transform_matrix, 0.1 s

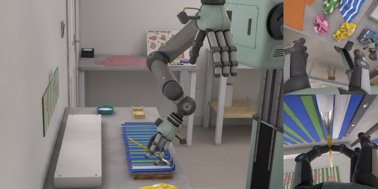R 473 -57 76, 61 -11 -78, 25 97 7, 2, tips 0 -12 129, 23 78 145, 0 7 130, -23 77 145. L 547 425 528, 0 0 -100, 0 -100 0, 126, tips 0 76 145, 23 -74 147, 0 -74 147, -23 -74 147. Base. Camera 1093 1246 720, -39 -88 -27, -92 40 3
right matrix: -0.749 0.251 0.614 0.473 0.237 0.966 -0.106 -0.057 -0.619 0.066 -0.782 0.076; gripper: 0.002; thumb: 0.000 -0.012 0.129; index: 0.023 0.078 0.145; middle: 0.000 0.007 0.130; ring: -0.023 0.077 0.145
left matrix: 1.000 -0.002 -0.001 0.547 -0.002 -1.000 -0.001 0.425 -0.001 0.001 -1.000 0.528; gripper: 0.126; thumb: 0.000 0.076 0.145; index: 0.023 -0.074 0.147; middle: 0.000 -0.074 0.147; ring: -0.023 -0.074 0.147
base: 0.000 0.000 0.000

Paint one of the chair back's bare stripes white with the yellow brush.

right matrix: -0.750 0.251 0.612 0.490 0.238 0.966 -0.104 -0.062 -0.617 0.067 -0.784 0.074; gripper: 0.000; thumb: 0.000 -0.005 0.124; index: 0.023 0.079 0.145; middle: 0.000 -0.008 0.120
left matrix: 1.000 -0.002 -0.001 0.548 -0.002 -1.000 0.000 0.425 -0.001 0.000 -1.000 0.527
